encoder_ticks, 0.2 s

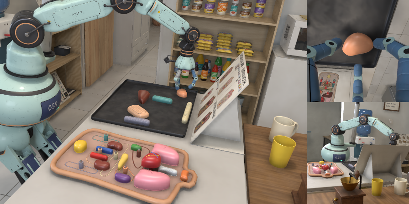R joints -32 57 56 -5 61 -31, 539 354 57, -1 0 -100, 41 91 0, 61, tips 0 -39 147, 33 19 146, -33 19 146. Torso joints 255. Base. Camera 677 -970 582, -18 88 -43, 97 24 8
1683,2694,2680,1988,2738,1693,61,0,-39,147,33,19,146,-33,19,146,255,0,0,2048

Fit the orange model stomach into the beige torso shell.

1683,2710,2686,1987,2715,1701,61,0,-39,147,33,20,146,-33,19,146,255,0,0,2048
